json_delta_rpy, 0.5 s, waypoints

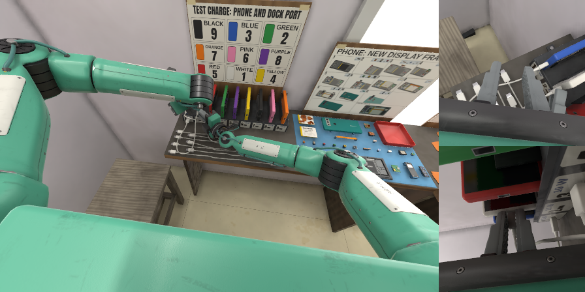R 699 176 82, 70 71 0, 0 -1 -100, 11. L 617 239 179, 41 58 -71, 82 -58 0, 28. Base. Camera 126 12 632, 59 8 -81, 14 -99 0

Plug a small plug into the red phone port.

{"right": {"position": {"x": 20.8, "y": -5.5, "z": 1.8}, "rotation": {"roll": 0.1, "pitch": -0.1, "yaw": -1.2}, "grip": 0.00}, "left": {"position": {"x": 0.6, "y": -0.3, "z": -0.4}}, "base": {"forward": 0.1, "left": 0.0, "turn_left": 0.0}}
